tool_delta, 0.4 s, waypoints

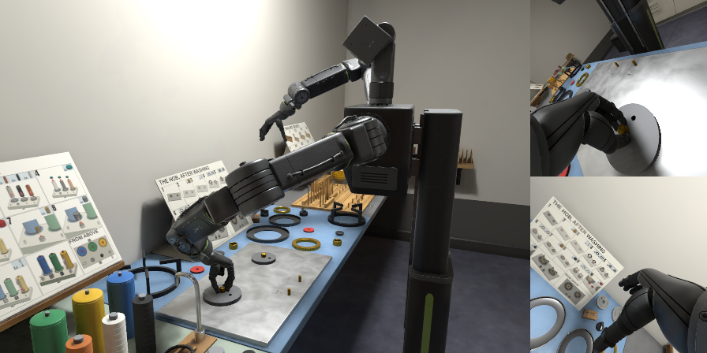R 32 187 1557, 0 100 0, -93 0 36, 81, tips 13 -10 103, 18 89 104, 3 89 105, -11 90 102, -24 88 86. L -116 518 979, 0 100 0, -78 0 -63, 13, tips 13 -26 104, 20 -52 105, 4 -50 105, -8 -35 47, -18 -35 43. Base. Camera 555, 0 21 98, 100 0 0

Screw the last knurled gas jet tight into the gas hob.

R500500500500500500500 L501500500500500401509t499503500i500495500m501494500r500502506l500502505
